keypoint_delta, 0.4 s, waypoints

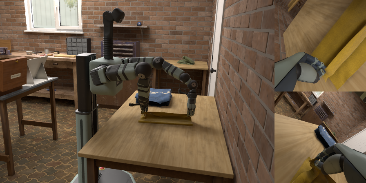R 54 591 1658, 4 95 31, 11 -31 94, 0, tips 15 40 101, 18 49 105, 3 44 103, -11 42 102. L 368 589 1618, 4 95 31, 12 -31 94, 0, tips 13 -42 101, 19 -48 106, 3 -45 105, -10 -40 102. Base. Camera 1438, 1 26 97, 100 -2 0

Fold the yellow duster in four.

R498478487501500498501501498t502521488i498481491m501494497r500501500 L499478486500499501499502493t504480488i497520491m501508496r500499500 B500500500
